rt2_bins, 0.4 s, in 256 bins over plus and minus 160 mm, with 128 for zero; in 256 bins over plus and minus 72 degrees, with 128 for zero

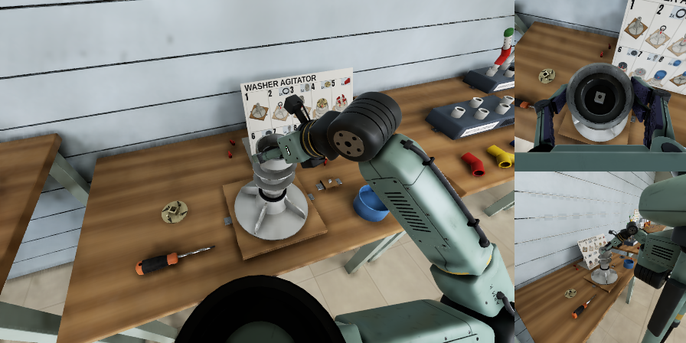R 612 -28 258, 58 41 -71, 58 -81 0, 93. Base. Head 2 49. Camera 234 2 608, 66 2 -75, 3 -100 0

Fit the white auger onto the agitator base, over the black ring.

0 128 128 111 128 128 128 78 128 128 128 128 128
